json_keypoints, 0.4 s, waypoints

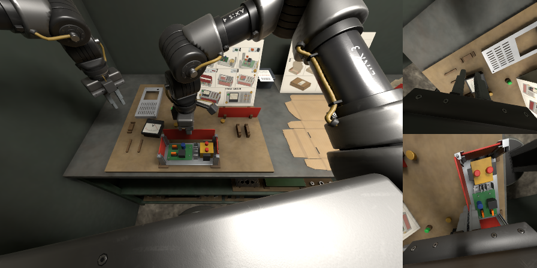R 435 -27 123, 0 0 -100, -98 19 0, 2. L 589 230 166, 0 0 -100, 59 -81 0, 21. Base. Head -11 55. Camera 121 -14 544, 56 -11 -82, -19 -98 0
{"right": {"points": [435.6, -26.6, 242.6, 445.8, -28.8, 122.5, 424.7, -24.6, 122.6]}, "left": {"points": [589.7, 230.2, 286.1, 601.4, 213.8, 166.0, 577.4, 246.8, 166.1]}, "base": [0.0, 0.0, 0.000], "head": [-0.192, 0.960]}

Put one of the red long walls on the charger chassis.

{"right": {"points": [435.5, -26.7, 206.1, 445.2, -28.6, 86.1, 425.2, -24.6, 86.2]}, "left": {"points": [589.7, 230.3, 286.0, 601.4, 213.9, 166.0, 577.5, 246.8, 166.1]}}
